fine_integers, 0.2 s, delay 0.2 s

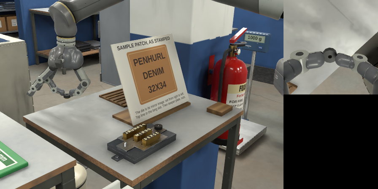R 799 -216 60, 7 0 -100, 100 5 7, 16, tips 0 -22 158, 30 116 164, 0 17 160, -30 115 165. Base. Camera 418 760 446, 11 -93 -35, -99 -12 1
79940,-21560,5960,21363,22361,747,1562,0,-2168,15778,3034,11559,16430,0,1724,16017,-3034,11463,16486,0,0,0

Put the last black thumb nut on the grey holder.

77009,-18366,7422,21399,22313,753,105,0,-1984,15690,3034,11524,16455,0,1459,15910,-3034,11471,16478,22,1,-1
